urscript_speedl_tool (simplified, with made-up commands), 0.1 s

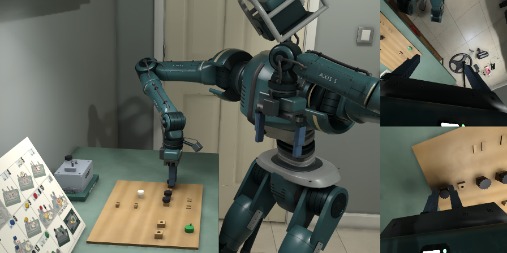R -40 637 1426, 0 100 0, -12 0 -99, 26. L 219 357 1026, 0 100 0, 60 0 -80, 110. Base. Camera 671, 1 30 95, 100 -3 0

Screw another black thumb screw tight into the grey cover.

right: speedl(in_tool([0.000, 0.000, 0.000, 0.00, 0.00, 0.00]), a=5)
right: rq_move(255)
left: speedl(in_tool([0.000, 0.000, 0.000, 0.00, 0.00, 0.00]), a=5)
left: rq_move(0)
set_base([0.000, 0.000, 0.00])
